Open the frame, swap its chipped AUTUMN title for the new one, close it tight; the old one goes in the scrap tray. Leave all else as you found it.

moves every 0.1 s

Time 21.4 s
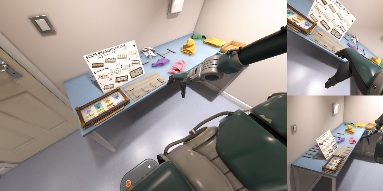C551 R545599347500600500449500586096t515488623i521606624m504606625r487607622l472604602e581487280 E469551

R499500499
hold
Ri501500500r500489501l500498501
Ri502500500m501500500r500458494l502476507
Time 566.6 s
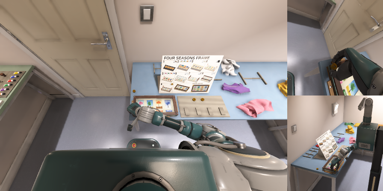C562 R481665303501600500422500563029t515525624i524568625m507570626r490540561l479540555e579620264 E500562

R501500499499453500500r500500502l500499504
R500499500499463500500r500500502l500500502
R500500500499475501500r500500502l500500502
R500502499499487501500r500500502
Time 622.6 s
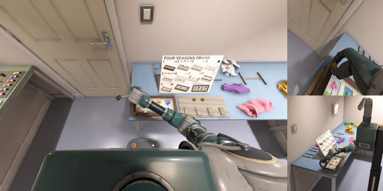C562 R481665338499600499496501600016t516532624i523561624m506564625r490543556l478542551e554626272 E500562

R497497500501537499500t501511497i499496499
R497497500501524499500t502513496i499495498m500491496
R498497500500512499500
hold
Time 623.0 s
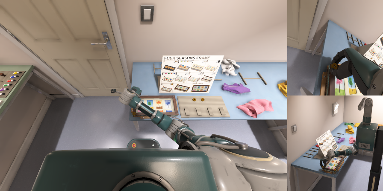C562 R481665338500600499534501594016t515532624i523561624m506564625r490543556l478542551e541628269 E500562

R498497499
R498497499501500500500t502510497i499497499m500493497
Rt502512496i499496499m499492497
R498498499500499500500t501508498i500497499m500494498
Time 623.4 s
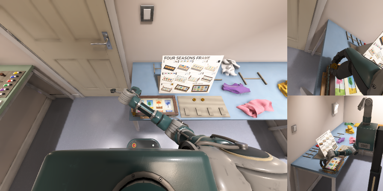C562 R480665338500600500535500594016t515532624i523561624m506564625r490543556l478542551e541628269 E500562

R498498499500497500500t500502500i500499500m500499500
R499498499501493500500t500499500i500501500m501500500
R499498499501484500500t500499500m500501500e519497505
R500499498500473499500t500498500i500502500m500502500
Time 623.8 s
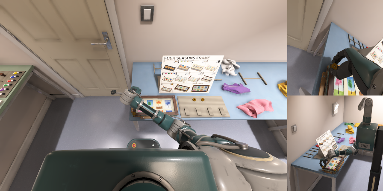C562 R480665339500600500522500597019t515530624i523562625m507566626r490543556l478542551e545628270 E500562

R501500498500460499500t500497500i500503500m500503499
R501501498500451500500t500497500i500503500m500503499e552482517
R501501497500447500500
R501500497500447500500t500498500i500502500r500499502l500499501
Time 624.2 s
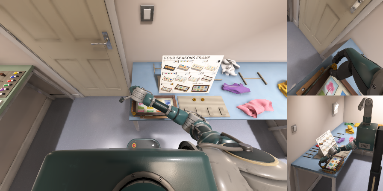C562 R480665338500600500456500590025t515527624i523565625m506569625r490543556l478542551e564621277 E500562

R501500498499447500500t500498500i500502500r500498506l501498505
R502501499499449500500r500499504l500499504
R502500500500453500500i500502500r500498504l500500504
R502500500500456500500i500501500r500499505l500499504
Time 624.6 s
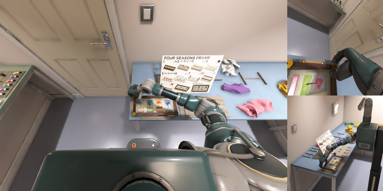C562 R481665337501600500406501535028t515525624i523568625m506569625r490541561l478540555e574605291 E500562

R501500500499456500500i500501500l501499504
R501500501499455500500i500501500r500501503l501499503
R500499501499453500500i500501500r500500502
R500500501499450500500i500500501r500500501
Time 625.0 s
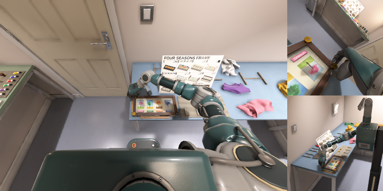C562 R482665338500600500405501469029t515525624i523569625m506569625r490540565l479539559e567598302 E500562

R500500500500447500500
R499500500500446499500
R499500500499446499500e443483520
R499500501499447498500i501500500
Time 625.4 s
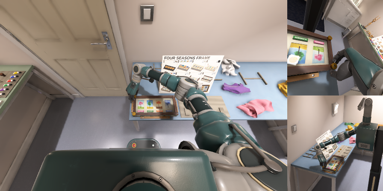C562 R482664339499600500456500410028t515525624i523569626m506569625r490540566l479539559e546593310 E500562

R500500501500447498500
R499500500500446499500
R499500500500451499500
R499500499501464498500
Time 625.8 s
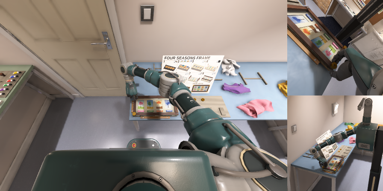C562 R481664339498600499531500405028t515525624i524569625m506569625r490540566l479539559e527588312 E500562

R500500499501478498500e485493500
R501500499500490499500
R500499499
hold
